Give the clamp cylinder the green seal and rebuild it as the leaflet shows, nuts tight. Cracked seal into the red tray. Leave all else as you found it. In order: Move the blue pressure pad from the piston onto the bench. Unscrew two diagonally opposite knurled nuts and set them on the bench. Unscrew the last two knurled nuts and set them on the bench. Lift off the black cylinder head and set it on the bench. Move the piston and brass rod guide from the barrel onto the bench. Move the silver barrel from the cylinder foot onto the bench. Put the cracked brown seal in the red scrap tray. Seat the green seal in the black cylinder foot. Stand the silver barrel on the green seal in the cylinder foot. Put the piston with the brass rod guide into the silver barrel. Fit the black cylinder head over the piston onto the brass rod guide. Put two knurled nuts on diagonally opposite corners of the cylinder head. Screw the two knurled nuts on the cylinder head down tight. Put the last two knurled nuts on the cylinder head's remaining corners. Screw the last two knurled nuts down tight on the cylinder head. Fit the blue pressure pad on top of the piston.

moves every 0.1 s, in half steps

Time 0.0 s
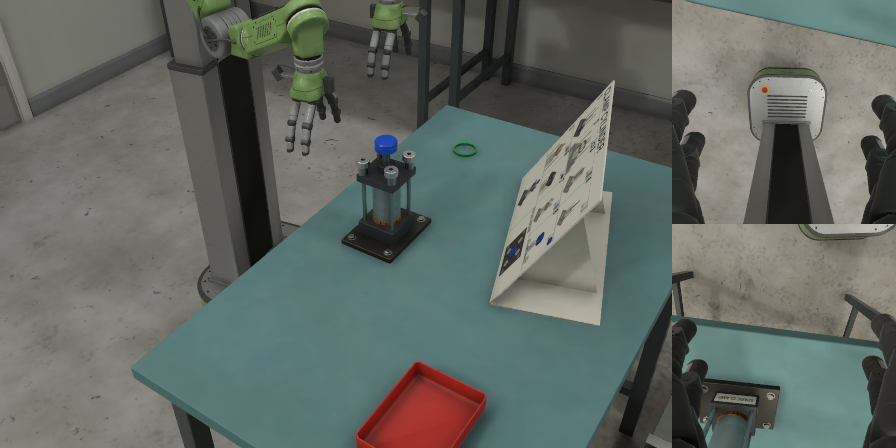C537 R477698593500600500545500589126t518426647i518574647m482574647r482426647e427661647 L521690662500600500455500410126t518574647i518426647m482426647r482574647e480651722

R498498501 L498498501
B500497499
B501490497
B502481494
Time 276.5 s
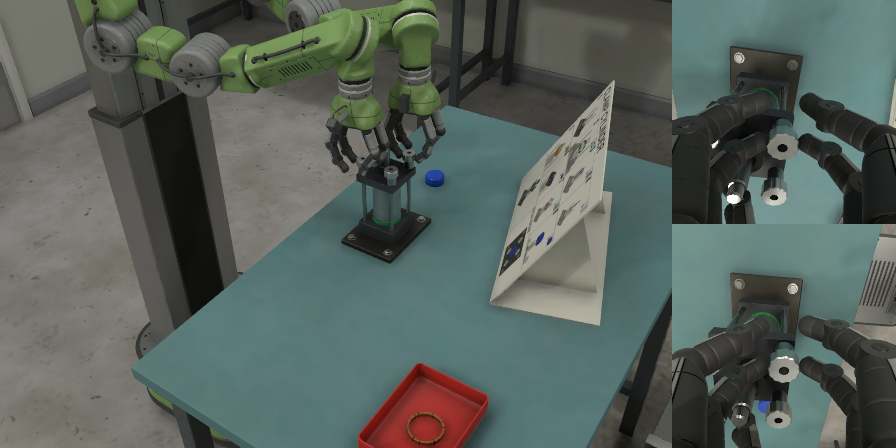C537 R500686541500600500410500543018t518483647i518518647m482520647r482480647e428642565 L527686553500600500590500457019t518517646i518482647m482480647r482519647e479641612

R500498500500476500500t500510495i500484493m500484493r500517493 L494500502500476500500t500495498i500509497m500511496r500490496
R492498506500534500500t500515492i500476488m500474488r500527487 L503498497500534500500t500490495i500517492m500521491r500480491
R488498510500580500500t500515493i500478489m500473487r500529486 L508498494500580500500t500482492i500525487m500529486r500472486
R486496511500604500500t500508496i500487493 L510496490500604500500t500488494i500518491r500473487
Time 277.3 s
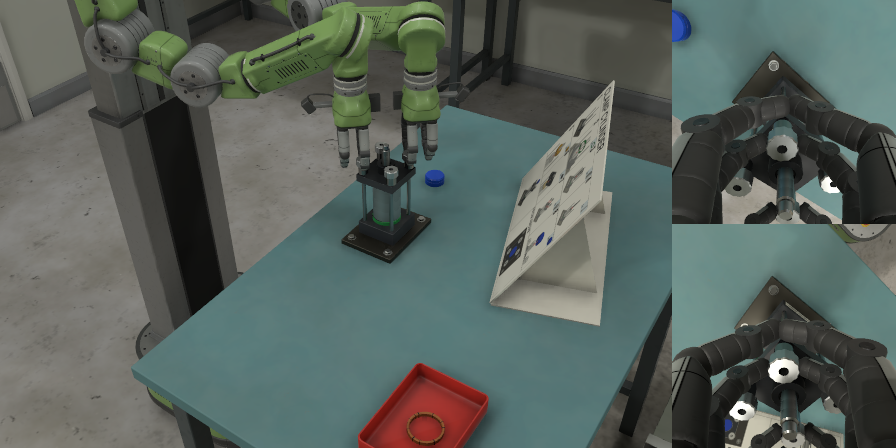C537 R498686545500600500503500600000t518492642i518503640m482517646r482481646e427648566 L529687548500600500497500400000t518508642i518497640m482481646r482517645e481635609

R499496518500610500500 L496496485500610500500r500474488
R504496517500610500500t500505498i500493497m500478491r500524490 L492496486500610500500t500496498i500505498m500524490r500478491
R507498515500608500500t500497502i500504503m500489497r500512496 L490496488497608500500t500503502i500495503m500513496r500489497
R503496510500574500500t500491504i500513506m500499501r500502500 L492496493497574500500t500509504i500486506m500503500r500499500
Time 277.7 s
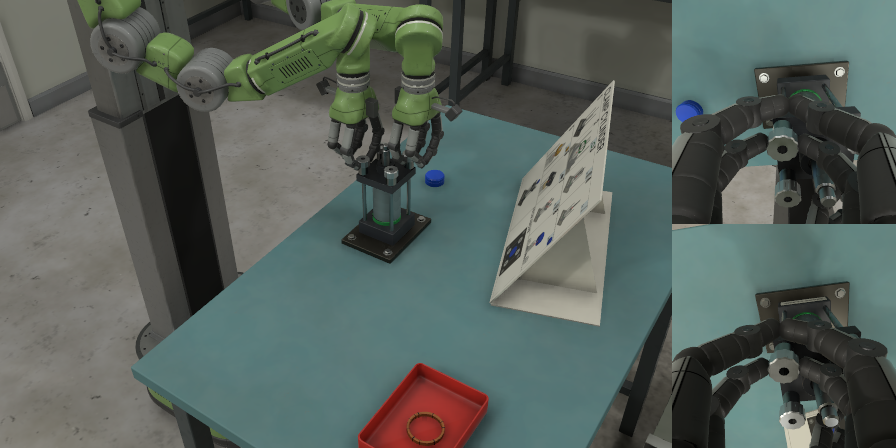C537 R499686549499600500572501569000t518490644i518505642m482518646r482481646e429651567 L528686545500600500428500431000t518510643i518495642m482481646r482518646e481631607

R499496506502530499500t500490503i500514505m500501500r500501500 L496496498500532500500t500509504i500485506m500501501r500501501
R497500503502506499500t500493502i500511503r500501500 L498498501m500501500
Rm500499500
Rm500498500e493462501 Lm500502499
R498498501 Lr500498499
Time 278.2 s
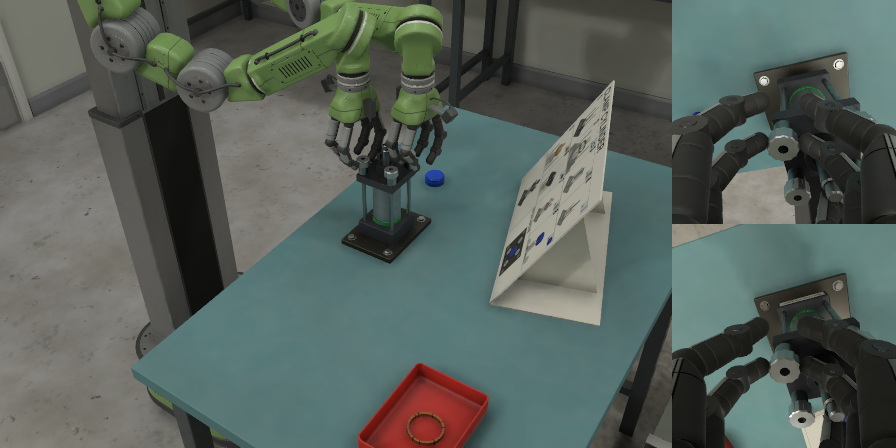C537 R499686549500600500577500564020t518482646i518518646m482520647r482480647e429651567 L528686545500600500423500436021t518518647i518482647m482480647r482520647e481630607

Rm500497499r500502499 Lm500503499
L497498503r500497499
Rr500503499 L495498504
Lm500503499
Rm500497499 L495498504r500497499
Rr500504499 Lm500504499
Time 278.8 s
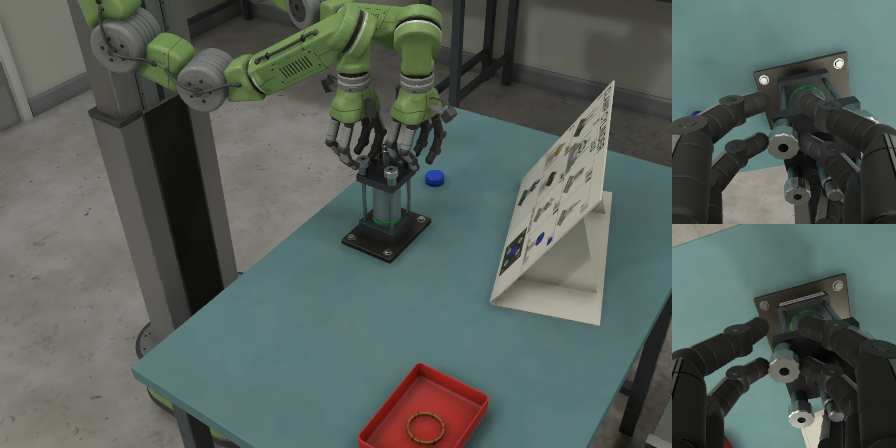C537 R499686549500600500577500564020t518482646i518518646m482519647r482480647e429651567 L527686545500600500423500436021t518518647i518481647m482480647r482520647e481630607

Lr500496499
R496498501500486500500t500495500i500505500m500501499r500499499 L498498504500486500500t500504500i500496500m500500499r500500499
R491498495500446500500t500493501i500507501m500504500r500496500 L502498509500444500500t500507500i500494500m500497499r500504499
R488498489500408500500t500495500i500506500m500505500r500496500 L506498513500408500500m500496499r500505499
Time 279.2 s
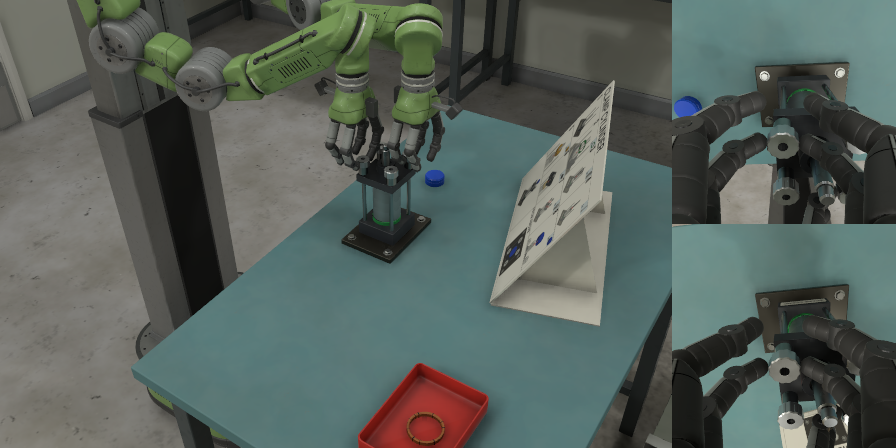C537 R498686548500600500557500582031t518476647i518523647m482522646r482478646e429651567 L528686546500600500443500418030t518523647i518477647m482478646r482521646e481631607

R490498488500390500500i500503500m500505500r500496500 L504498517499392498500m500496499r500505500
R494498487500388500500t500499500m500503500 L502498519499388498500m500497501
R497498484499388498500m500501500 L499500518500388500500r500501501
R500498484499390498500 L497500518501388502500
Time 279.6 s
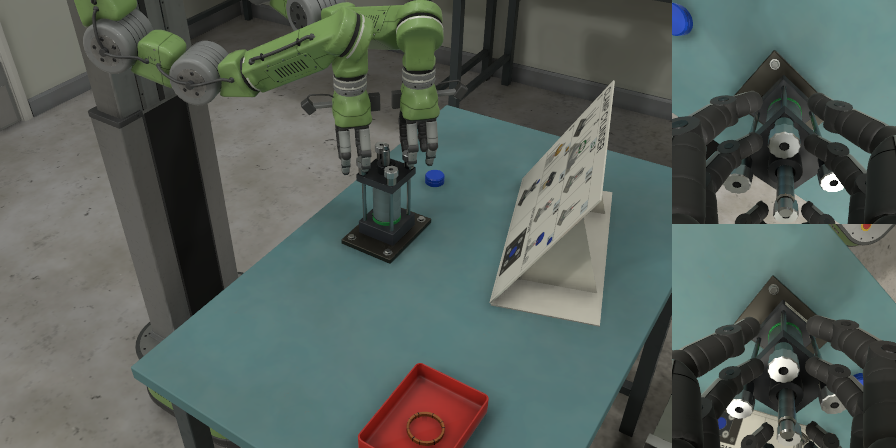C537 R498686544500600500479500598034t518475647i518525647m482525646r482475646e427647566 L528686550500600500521500402034t518525647i518476647m482475647r482525646e481636610

R503500485500390500500 L494498518500388500500
R507498487500388500500t500504500i500496500m500497500r500503500 L490498516500388500500t500496500i500505500m500504500r500497500
R510496490499388498500t500510500i500491500m500491500r500509500 L486498514500390500500t500490500i500510500m500510500r500491500
R509498492499404498500t500511500i500489500m500489500r500511500 L486498511500404500500t500498499i500503499m500503499r500497499
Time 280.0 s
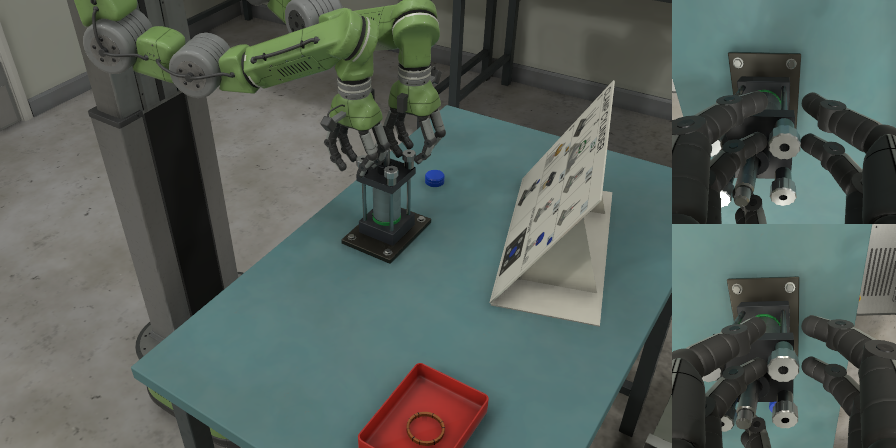C537 R500686542500600500414500551021t518482647i518519647m482520646r482479647e428642565 L527686553500600499586499448021t518519647i518481647m482480647r482521647e479641612

R505498496499446498500t500504499i500494499m500494499r500506499 L491498508500446500500t500492497i500512496m500512496r500488496
R498498501499498498500t500507496i500487494m500487494r500514494 L497500503501498502500t500487495i500519492m500520492r500479492
R489500506500554500500t500513493i500480490m500477489r500524489 L505498496501554502500t500481492i500527487m500528487r500470487
R486498511500594500500t500515493i500478489m500473487r500528487 L509498492500594500500t500487494i500519490r500471487
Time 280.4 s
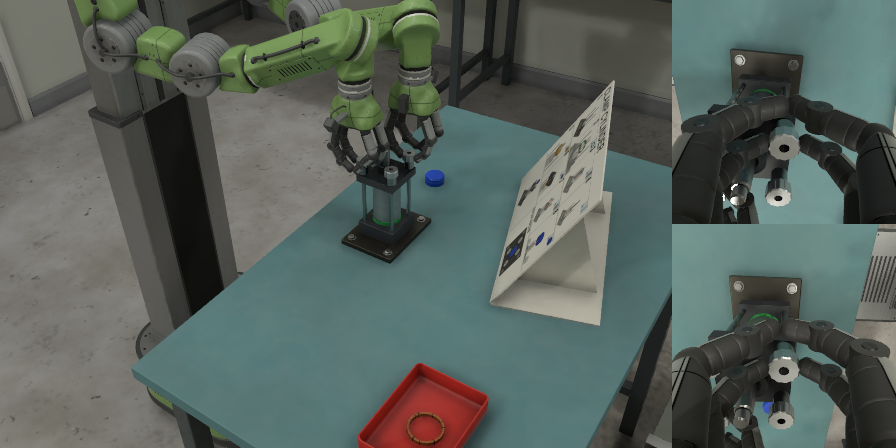C537 R499686542500600500421500561000t518492642i518504641m482518646r482481646e428642565 L527686552500600500579500439000t518508642i518497640m482483646r482519646e480641612

R486498514500610500500t500509495i500487493r500527487 L507498489500610500500t500492496i500512494
R488496517500610500500t500508496 L506496488500610500500
R491496518500610500500 L502498486499610498500
R494498518500610500500 L499498486499610498500
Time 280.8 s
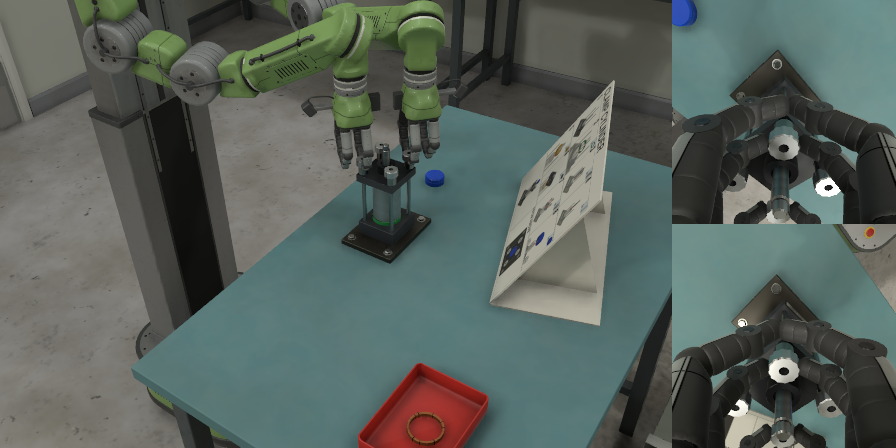C537 R498686545500600499491501600000t518492642i518503641m482518646r482482646e427647566 L529686549500600500510500400000t518508642i518497641m482482646r482518646e481636610

R498498520500610500500 L496498485499612498500
R501498517500610500500t500507496i500490495m500475488r500526488 L492498486500612500500t500493496i500510494m500526488r500473488
R505496516502610499500t500502499i500497499m500482493r500519492 L487498487500610500500t500498499i500503499m500519493r500481493
R504496512502582499500t500492503i500510504m500496499r500505498 L488498492500582500500t500508503i500489504m500504499r500495499
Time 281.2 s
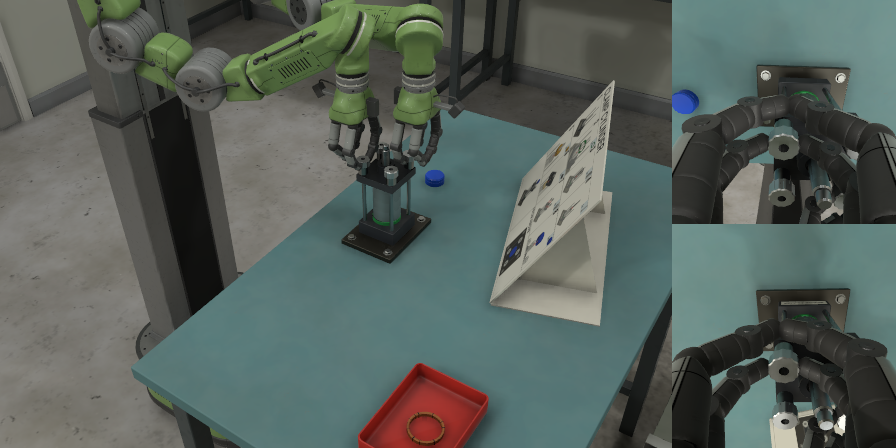C537 R499686548500600500565500576000t518491643i518504641m482518646r482481646e428651567 L528686546500600501435500424000t518509643i518496641m482482646r482519646e481632607

R497496503500502500500t500483504i500521506m500507501r500494501 L494498502500502500500t500516504i500478506m500493501r500506501
R489498493500426500500i500520505m500508501r500493501 L502498512498426501500m500493501r500507501
R489498486500392500500m500508500r500494500 L504498517497392500500m500493500r500508500
R493498485500388500500m500503500r500497500 L503498520499388498500m500497500r500503500
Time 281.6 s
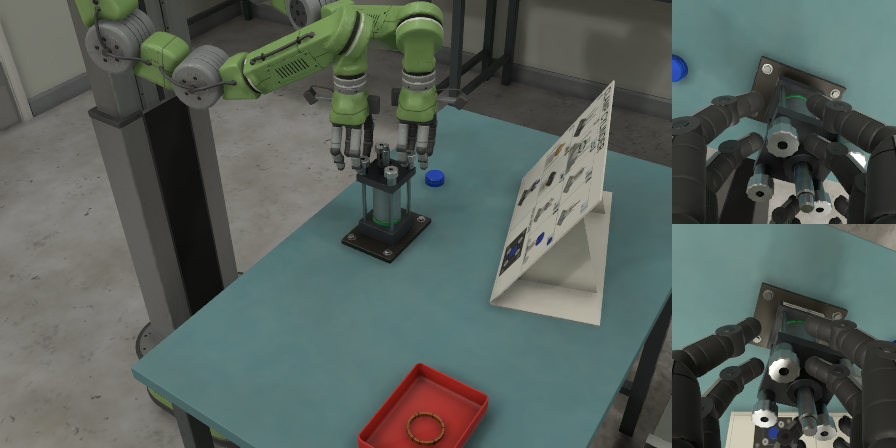C537 R497686546500600500519500598032t518475646i518524646m482526646r482475647e427649567 L528686548500600499481499402032t518524646i518476647m482474647r482526647e481634608

R497498484500390500500 L501500520500390500500
R502500483500390500500m500499500r500501500 L497500518501388502500t500501500m500501500
R504500486500388500500 L493498516500388500500
R507498487500388500500t500503500i500496500m500497500r500504500 L490498516500390500500t500496500i500504500m500504500r500496500
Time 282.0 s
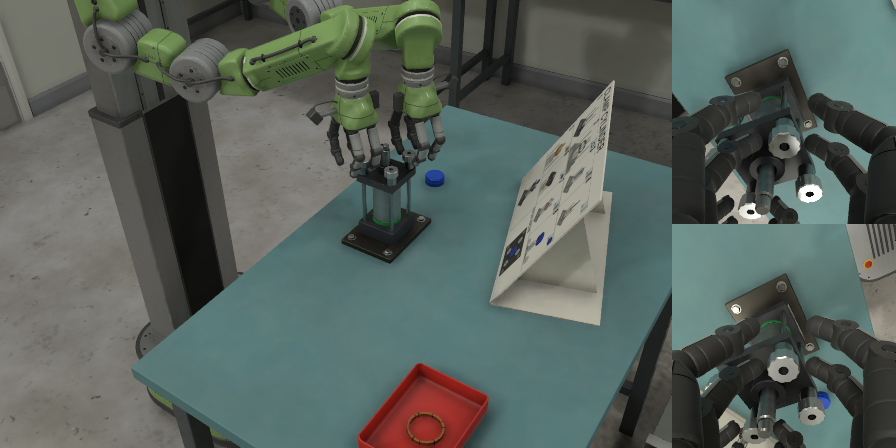C537 R498686543500600500441499581033t518475646i518525647m482525646r482475647e427645565 L528686551500600499559499419034t518525646i518475647m482475647r482525646e480638611

R508498488499388498500t500509500i500490500m500491500r500509500 L486498514500388500500t500490500i500510500m500509500r500491500
R509498492499404498500t500509500i500492500m500491500 L486498511501402502500t500496500i500503500m500503500r500497500
R503498497499446498500t500506498i500491497m500491497r500510497 L491500508501446502500t500494498i500511497m500511497r500489497
R497498503500498500500t500510496i500484493m500483493r500519493 L498500501500500500500t500489495i500519492m500519492r500480492
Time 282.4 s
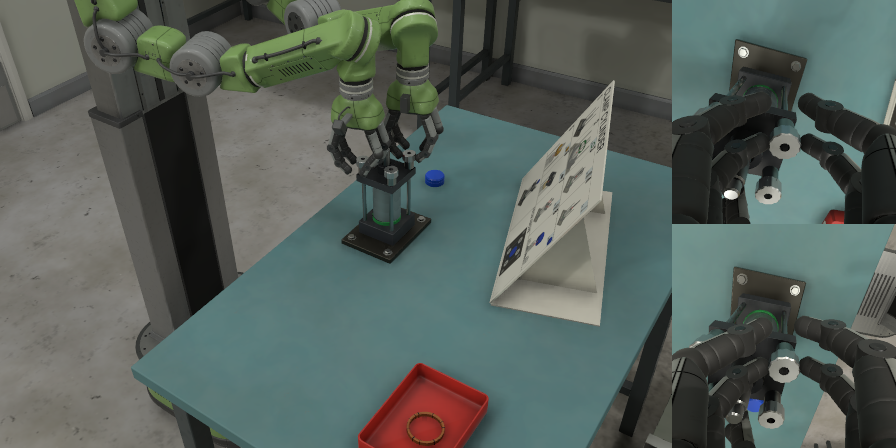C537 R500686541500600500408500539013t518485645i518514645m482519646r482480647e429642564 L526686553500600499592500461015t518516645i518485645m482482646r482520646e479642612

R491498508500554500500t500515492i500476488m500473487r500528486 L506500498502554499500t500482492i500527487m500528487r500470486
R486496511500594500500m500473487r500529486 L509498495502592499500t500487494i500519490m500527487
R486496514500608500500t500507496i500489494 L508496491500610500500t500493496i500511494
R488496517500610500500i500490495 L507496489500612500500
